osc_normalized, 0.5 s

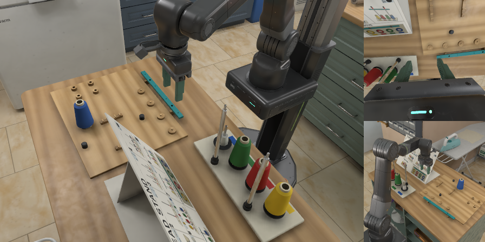R 569 98 221, 0 0 -100, -3 -100 0, 60. Base. Camera 902 659 764, -38 -58 -72, -86 52 4

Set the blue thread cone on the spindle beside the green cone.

[0.534, -0.494, -0.133, -0.001, 0.002, 0.022, -0.09, 0.000, 0.000, 0.000]
